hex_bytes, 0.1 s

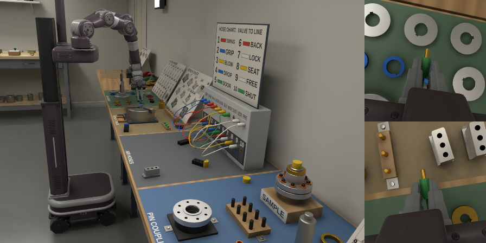R -261 497 1940, 16 87 -47, -95 1 -31, 14. L -376 457 2302, -19 82 54, 95 0 32, 14. Base. Camera 550, 1 31 95, 100 -4 0

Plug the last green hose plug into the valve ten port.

8837DF79A8337FA7D5FFF8358217807E17FA829FFF800800800
